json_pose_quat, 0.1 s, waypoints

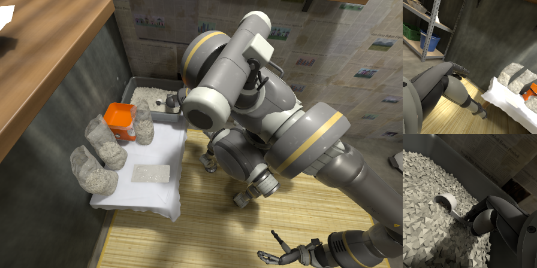R 207 -603 44, 1 -22 -97, -59 -79 17, 0, tips 13 34 103, 19 44 105, 5 42 105, -8 36 47, -18 35 43. L 374 348 203, 13 -93 -33, -99 -12 -6, 81, tips 13 10 103, 18 -89 104, 3 -89 105, -11 -90 102, -24 -88 86. Camera 642 179 1030, -39 -38 -84, -77 63 7
{"right": {"position": [0.207, -0.603, 0.044], "rotation": [0.105, 0.945, -0.308, 0.039], "gripper": 0.000, "thumb": [0.013, 0.034, 0.103], "index": [0.019, 0.044, 0.105], "middle": [0.005, 0.042, 0.105], "ring": [-0.008, 0.036, 0.047], "little": [-0.018, 0.035, 0.043]}, "left": {"position": [0.374, 0.348, 0.203], "rotation": [0.365, 0.600, -0.553, 0.449], "gripper": 0.081, "thumb": [0.013, 0.010, 0.103], "index": [0.018, -0.089, 0.104], "middle": [0.003, -0.089, 0.105], "ring": [-0.011, -0.090, 0.102], "little": [-0.024, -0.088, 0.086]}}

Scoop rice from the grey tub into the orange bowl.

{"right": {"position": [0.237, -0.575, 0.044], "rotation": [0.058, 0.946, -0.314, 0.063], "thumb": [0.015, 0.067, 0.082], "index": [0.015, 0.025, 0.094], "middle": [0.003, 0.024, 0.093], "ring": [-0.008, 0.035, 0.047]}, "left": {"position": [0.373, 0.348, 0.203], "rotation": [0.365, 0.600, -0.552, 0.450]}}
